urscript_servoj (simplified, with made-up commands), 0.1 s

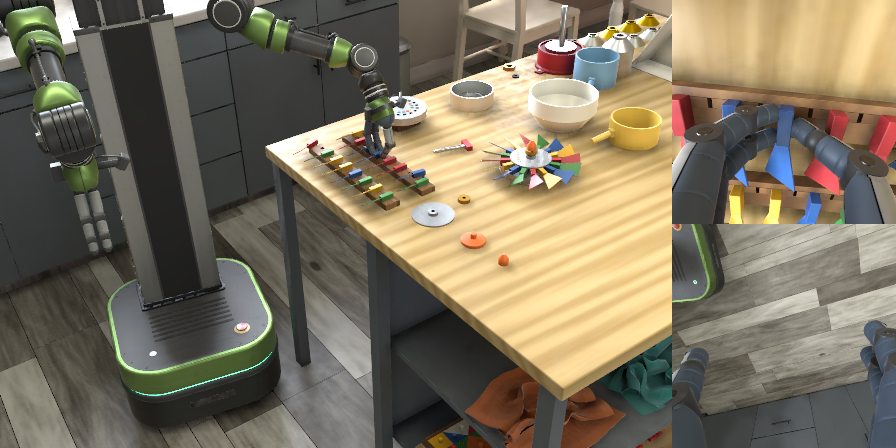R joints -4 55 20 3 -115 5, 659 -172 1046, 0 0 -100, 100 0 0, 126, tips 0 -75 146, 12 74 147, -12 74 147. L joints 64 -2 73 38 -52 109, 292 540 833, -3 -1 -100, 98 21 -3, 8, tips 0 13 145, 12 -11 146, -12 -11 146. Torso joints 837. Base. Camera 1911 -129 1810, -78 26 -56, 35 93 -6
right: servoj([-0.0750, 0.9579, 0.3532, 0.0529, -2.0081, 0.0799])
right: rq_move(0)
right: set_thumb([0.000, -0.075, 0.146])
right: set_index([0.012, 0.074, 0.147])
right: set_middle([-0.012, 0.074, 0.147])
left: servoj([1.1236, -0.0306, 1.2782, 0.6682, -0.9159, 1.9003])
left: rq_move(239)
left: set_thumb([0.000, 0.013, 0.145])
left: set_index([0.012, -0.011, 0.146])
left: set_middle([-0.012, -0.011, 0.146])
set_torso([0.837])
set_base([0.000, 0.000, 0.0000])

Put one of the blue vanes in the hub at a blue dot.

right: servoj([-0.0752, 0.9565, 0.3571, 0.0529, -2.0104, 0.0804])
left: servoj([1.1239, -0.0318, 1.2786, 0.6624, -0.9187, 1.9038])
left: rq_move(255)
left: set_thumb([0.000, 0.005, 0.142])
left: set_index([0.012, -0.003, 0.143])
left: set_middle([-0.012, -0.005, 0.144])
set_base([0.000, 0.000, -0.0001])
